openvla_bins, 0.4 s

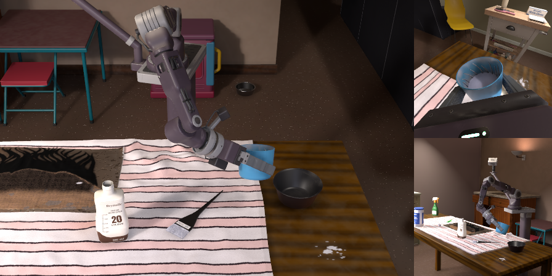R 129 69 1376, 75 35 56, 53 17 -83, 86. Camera 943, 1 -84 -54

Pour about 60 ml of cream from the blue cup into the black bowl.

171 142 119 92 82 127 180
